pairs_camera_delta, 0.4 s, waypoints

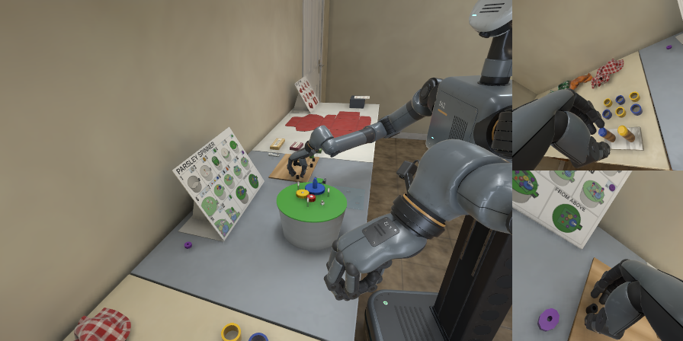R 191 14 1280, 8 88 47, -84 -19 51, 25, tips 17 26 124, 25 68 125, 6 68 124, -13 40 67. L 158 179 436, 8 87 48, 99 -13 7, 23, tips 16 -27 124, 25 -67 125, 6 -67 125, -13 -40 66. Base. Camera 662, -7 -88 -47

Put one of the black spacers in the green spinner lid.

R: position x=+1 y=+8 z=+4 rotation rx=+0.0 ry=+0.0 rz=+0.0 thumb thumb_x=+0 thumb_y=+0 thumb_z=+0 index index_x=+0 index_y=+0 index_z=+0 middle middle_x=+0 middle_y=+0 middle_z=+0 ring ring_x=+0 ring_y=+0 ring_z=+0 | L: position x=+0 y=+0 z=+0 thumb thumb_x=+0 thumb_y=+0 thumb_z=+0 index index_x=+0 index_y=+0 index_z=+0 middle middle_x=+0 middle_y=+0 middle_z=+0 ring ring_x=+0 ring_y=+0 ring_z=-1 | base forward=+0 left=+0 turn_left=+0.0
